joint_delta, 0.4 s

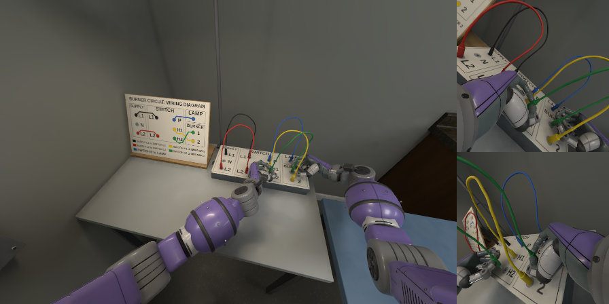R joints 37 27 11 54 90 -71 -17, 525 -287 65, 3 89 -45, 100 -3 1, 0, tips 17 35 106, 19 56 109, 6 45 62, -10 43 56. L joints 41 1 -60 76 -29 -33 140, 513 -200 84, 33 -88 -34, -92 -39 10, 2, tips 17 -34 107, 20 -56 108, 6 -45 62, -10 -43 56. Torso joints 511. Base. Head -3 44. Camera 118 -4 570, 72 -4 -69, -5 -100 0

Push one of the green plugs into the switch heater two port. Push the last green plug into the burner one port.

R501500500497500500498500t501514493i502486492m500500500r500500500 L486493515495469519521498t500495498i501507495m500501501r500500500 B500500500 E500500
